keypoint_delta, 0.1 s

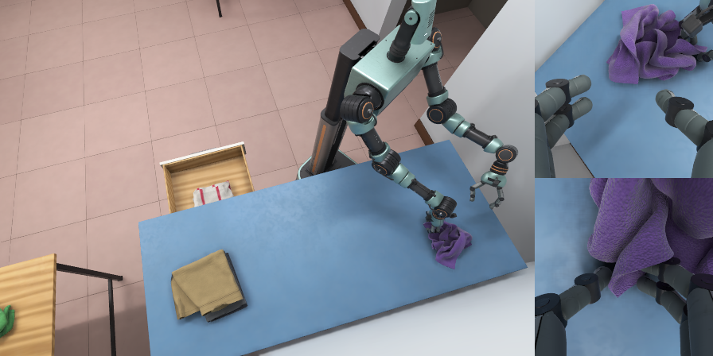R 764 1482 383, 14 99 -8, 5 -9 -99, 22, tips 0 -19 145, 12 20 146, -12 20 147. L 935 1307 444, -16 74 -65, -82 27 51, 60, tips 0 39 146, 12 -38 147, -12 -38 146. Base. Camera 2301, -3 91 40, 100 4 0

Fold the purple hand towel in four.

R500501499500499491499501509t500505500i500496500m500494499 L500500500497502502504499497t500500500i500500500m500500500 B500500500
